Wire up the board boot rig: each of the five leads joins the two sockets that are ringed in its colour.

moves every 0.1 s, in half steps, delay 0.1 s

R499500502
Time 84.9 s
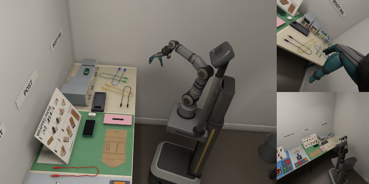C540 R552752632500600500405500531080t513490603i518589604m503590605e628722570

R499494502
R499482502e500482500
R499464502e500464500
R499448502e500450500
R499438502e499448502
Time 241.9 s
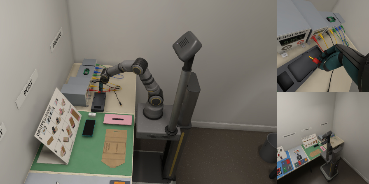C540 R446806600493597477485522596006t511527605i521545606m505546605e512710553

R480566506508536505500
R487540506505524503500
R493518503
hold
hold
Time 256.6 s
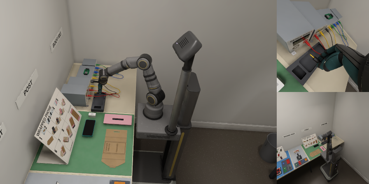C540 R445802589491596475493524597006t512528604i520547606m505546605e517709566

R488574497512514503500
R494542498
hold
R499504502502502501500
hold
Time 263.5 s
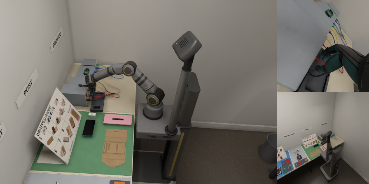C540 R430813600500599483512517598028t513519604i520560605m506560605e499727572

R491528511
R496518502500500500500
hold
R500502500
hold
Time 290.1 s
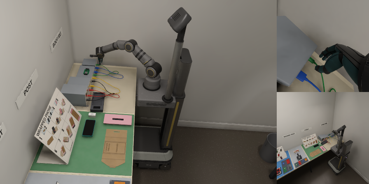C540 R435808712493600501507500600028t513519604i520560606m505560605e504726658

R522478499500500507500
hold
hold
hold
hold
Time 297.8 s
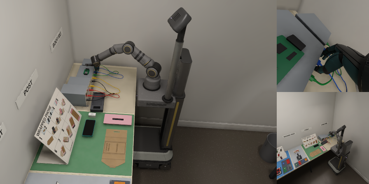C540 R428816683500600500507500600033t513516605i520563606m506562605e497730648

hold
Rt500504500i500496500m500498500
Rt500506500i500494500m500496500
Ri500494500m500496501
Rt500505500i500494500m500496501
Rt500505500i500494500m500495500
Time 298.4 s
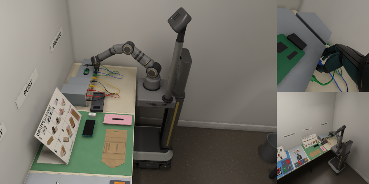C540 R428816683500600500507500600022t513522605i520556606m506558606e497730648

Ri500494500m500494500
Rt500505500i500494500m500494500
Rt499500500i499493500m500494500
Ri499499499m500494499
Rt500500499m500494499
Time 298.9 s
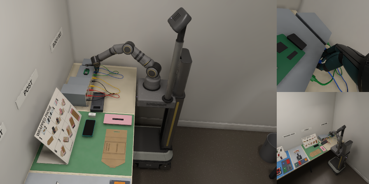C540 R428816683500600500507500600014t513524605i521550607m506550606e497730648

Rt500507498i499494498m500498499
Rt501513497i499491498m499497498
Rt501515496i499490498m499495497
hold
Rt501514496i498489497
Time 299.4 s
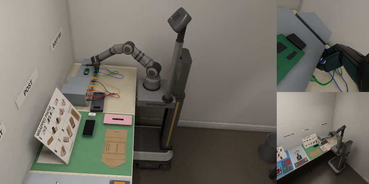C540 R428816683500600500507500600010t513526605i521550606m505547604e497730648

Rt501516495i497488496
Rt501517494i497487495
Rt501518494m500496498
hold
R502500501
hold
R504500500
R504500500i496487495m500498499
R504500500
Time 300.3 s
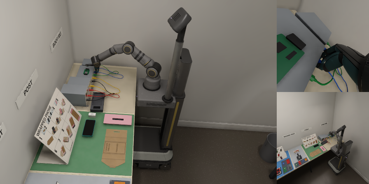C540 R428816683499600500507500600009t514526605i521550607m505546604e497730648

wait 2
Rt500509498i499493498m500499500
Rt500499500i501500500m500499500
Ri500501500m500501500
Rt500499500i499501500m500502500
Rt500499500i499502500m500503500
Rt500498500i499503500m500503500
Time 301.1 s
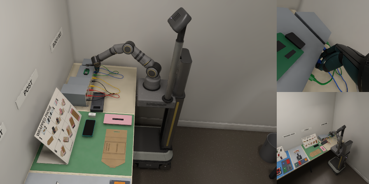C540 R429816683500600500507500600013t514524605i521552607m505548604e497729648

Rt499492500i499510499m500510501
Rt499491500i500510499m500513501
Rt499494500
Rt500498499i500503499
Rm500502500
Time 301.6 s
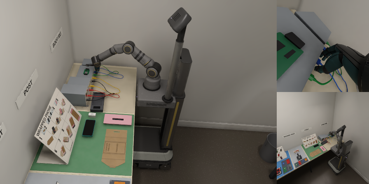C540 R429816683500600500507500600033t513516605i520562605m505561605e497729648

Rt500501500
R504490500
R509476501
R522462499500500504500
R536452499500500512500i500499500
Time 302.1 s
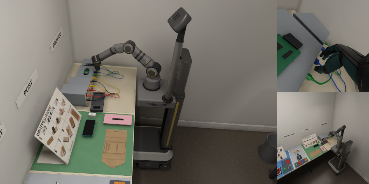C540 R430813683499600500507500600033t513517605i520563605m505562605e499726648

R543452499500500514500
R540458500500500514500
R528472501501500510500
R515486502
hold
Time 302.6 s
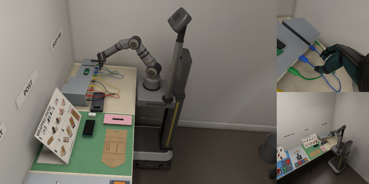C540 R437805683489599501507500600032t513517605i520562605m505562605e508716646

hold
hold
R486502481500500496500t500503499m500499500
R472506461499500490500t500508499i500497500m500497500
R458516443498500485500t500502500i500499500m500499500
R452526437499500483500t500507499i500497500m500497499
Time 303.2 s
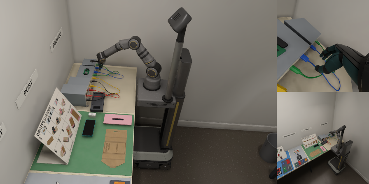C540 R434806678494600500507500600026t513521604i520560605m505560605e504719645

R459538453499500487500t500498500i500499500m500499500e451550495
R471546475e462544500
R485546493m500501500e475532506
R493538500m500501500
R497522501
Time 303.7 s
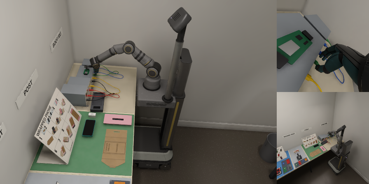C540 R428814672500600500507500600026t513520604i520559605m505559605e496728644

hold
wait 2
R500500500
Rt500502500i500498500m500498500
Rt500504500i500496500m500496500
Ri500496500m500496500
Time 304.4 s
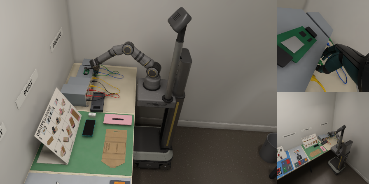C540 R428816672500600500507500600025t513521604i520558605m505559605e496729644

Rt500503500i500496500m500496500
Rt500503500i500496500m500496500
Rt500503500i500496500m500496500
Rt500503500i500495500m500496500
Rt500503500i500495500m500496500
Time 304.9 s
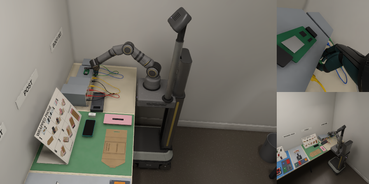C540 R428816672500600500507500600013t513526604i520551605m505552605e496729644

Rt499503500i500495500m500495500
Rt499503500i500501500m500495500
Rt500499500i500501499m500495500
Rt500502499i499496499m500499499
Rt501509498i499493499m500497498
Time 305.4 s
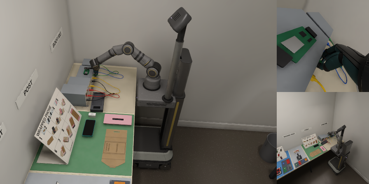C540 R428816672500600500507500600009t513527604i520550605m505547606e496729644

Rt501512496i499492498m500496497
R500500500
Rt501511497i498492498m500495498
hold
Rt501512496i498492497m499495498
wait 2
R502500501t501513496i499491497
R504498500
hold
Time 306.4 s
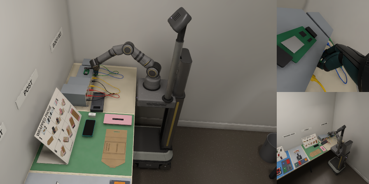C540 R428816672500600500507500600006t513529604i521548606m505547605e496729644

R504500500m500494497
R504500500t501516494i497489496m500493496
hold
Rm499493497
hold
hold
hold
R506500502
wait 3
Rt500514495i497491496m500495497
Rt499504498i499499498m501502499
Rt499494500i500508499m501511500
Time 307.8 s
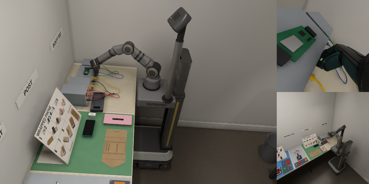C540 R428816671500600500507500600006t514529604i521549606m505547604e496728644

Rt499490501i501510500m500513501
Rt498489501i500510500m500511501
R499498502t499494500i499505500m500505500
Rm500501500
hold
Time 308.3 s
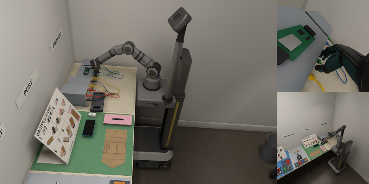C540 R429816672500600500507500600028t513519605i520560605m506560605e497728645

R504490500
R510476499502500501500
R522462499501500506500
R535452501500500512500
R542452501500500514500
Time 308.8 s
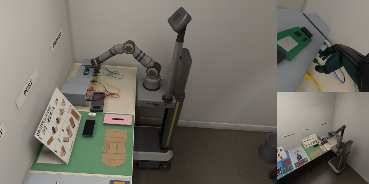C540 R431812671498600500507500600028t513519604i520560605m505560605e501722644

R540458500500500514500
R529472499501500510500
hold
hold
hold
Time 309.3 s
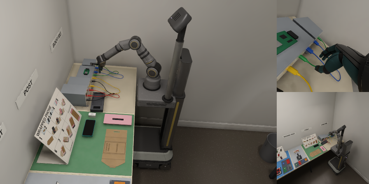C540 R437805671490599501507500600028t513519604i520560605m505560605e508715642

R512480500t500497500i500503500m500503500
R526458500t500492500i500509500m500509500
R545428500t500487500i500514500m500514500
R558410499t500483500i500516500m500516500
R564400500t500482500i500517500m500517500
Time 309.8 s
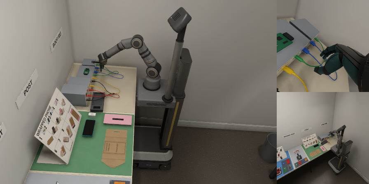C540 R444795671489599501507500600054t512506605i520574605m506573605e517708640

R562402499t500483499i500515499m500516500
R552418500m500511500
R538438500i500504499
R522466499
R509484501
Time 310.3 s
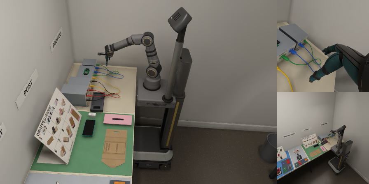C540 R454778671489599501507500600080t512490603i520589604m506589606e532701635

hold
hold
hold
hold
hold
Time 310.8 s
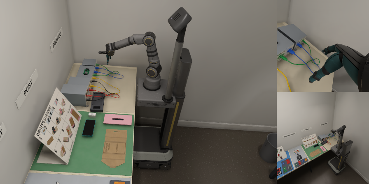C540 R455777671490599501507500600080t512490603i520589604m506589606e533701635

hold
hold
hold
hold
hold
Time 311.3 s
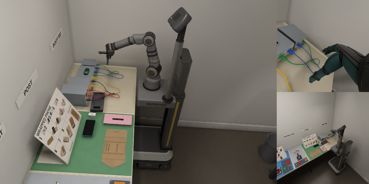C540 R455777671490599501507500600080t512490603i520589604m506589606e533701635

done
